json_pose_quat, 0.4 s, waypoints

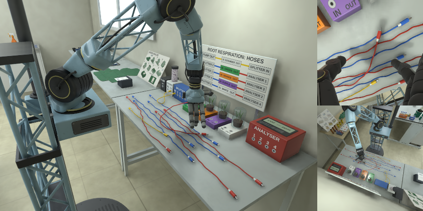R 657 -79 109, 2 -4 -100, -49 -87 3, 112, tips 0 -72 176, 30 121 160, 0 63 178, -30 125 157. Base. Camera -23 -839 659, 46 78 -43, 86 -51 0
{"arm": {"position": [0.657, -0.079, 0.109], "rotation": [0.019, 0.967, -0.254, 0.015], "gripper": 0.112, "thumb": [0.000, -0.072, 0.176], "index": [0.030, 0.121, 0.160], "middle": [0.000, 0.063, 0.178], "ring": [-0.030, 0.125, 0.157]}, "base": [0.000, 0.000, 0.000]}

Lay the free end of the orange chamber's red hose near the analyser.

{"arm": {"position": [0.694, -0.134, 0.053], "rotation": [0.041, 0.944, -0.326, 0.039], "gripper": 0.082, "thumb": [0.000, -0.059, 0.176], "index": [0.030, 0.125, 0.157], "middle": [0.000, 0.044, 0.175]}, "base": [0.000, 0.000, -0.001]}
